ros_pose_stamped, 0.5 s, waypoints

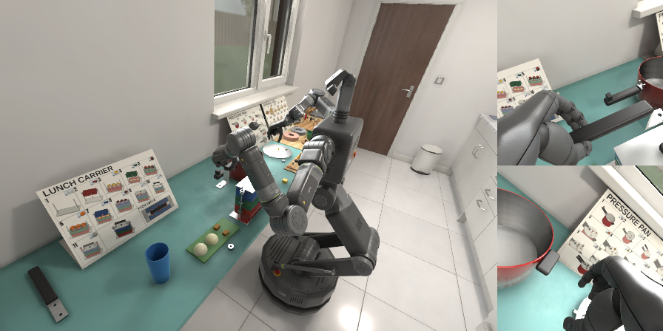R 377 -118 194, 0 0 -100, 100 1 0, 32, tips 15 14 124, 15 79 126, 6 43 74, -10 41 66, -22 39 59. L 300 450 294, 0 -38 -92, -100 0 0, 18, tips 14 -30 124, 21 -63 125, 6 -63 125, -10 -43 56, -22 -42 51. Base. Camera -154 1078 764, 43 -74 -51, -83 -54 9
right_pose: {position: {x: 0.3774, y: -0.1177, z: 0.1939}, orientation: {x: -0.705, y: -0.710, z: 0.000, w: 0.000}}
right_gripper: {position: 0.0318}
right_thumb: {thumb_x: 0.0151, thumb_y: 0.0143, thumb_z: 0.1244}
right_index: {index_x: 0.0153, index_y: 0.0787, index_z: 0.1256}
right_middle: {middle_x: 0.0065, middle_y: 0.0433, middle_z: 0.0740}
right_ring: {ring_x: -0.0096, ring_y: 0.0408, ring_z: 0.0656}
right_little: {little_x: -0.0217, little_y: 0.0392, little_z: 0.0593}
left_pose: {position: {x: 0.2998, y: 0.4496, z: 0.2937}, orientation: {x: 0.694, y: -0.693, z: 0.139, w: 0.137}}
left_gripper: {position: 0.0177}
left_thumb: {thumb_x: 0.0143, thumb_y: -0.0299, thumb_z: 0.1240}
left_index: {index_x: 0.0215, index_y: -0.0625, index_z: 0.1254}
left_middle: {middle_x: 0.0057, middle_y: -0.0627, middle_z: 0.1246}
left_ring: {ring_x: -0.0099, ring_y: -0.0427, ring_z: 0.0560}
left_little: {little_x: -0.0218, little_y: -0.0416, little_z: 0.0512}
base: {forward: 0.0000, left: 0.0000, turn_left: 0.000}

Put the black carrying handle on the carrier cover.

right_pose: {position: {x: 0.3772, y: -0.1193, z: 0.1939}, orientation: {x: -0.706, y: -0.708, z: -0.002, w: -0.001}}
right_gripper: {position: 0.0320}
right_thumb: {thumb_x: 0.0152, thumb_y: 0.0136, thumb_z: 0.1244}
right_index: {index_x: 0.0153, index_y: 0.0789, index_z: 0.1256}
right_middle: {middle_x: 0.0065, middle_y: 0.0435, middle_z: 0.0736}
right_ring: {ring_x: -0.0096, ring_y: 0.0408, ring_z: 0.0658}
right_little: {little_x: -0.0216, little_y: 0.0392, little_z: 0.0594}
left_pose: {position: {x: 0.2991, y: 0.4476, z: 0.2948}, orientation: {x: 0.698, y: -0.688, z: 0.143, w: 0.138}}
left_gripper: {position: 0.0030}
left_thumb: {thumb_x: 0.0183, thumb_y: -0.0669, thumb_z: 0.1071}
left_index: {index_x: 0.0199, index_y: -0.0388, index_z: 0.1152}
left_middle: {middle_x: 0.0052, middle_y: -0.0472, middle_z: 0.1174}
left_ring: {ring_x: -0.0100, ring_y: -0.0430, ring_z: 0.0558}
left_little: {little_x: -0.0215, little_y: -0.0416, little_z: 0.0513}
base: {forward: -0.0212, left: -0.1082, turn_left: 0.004}
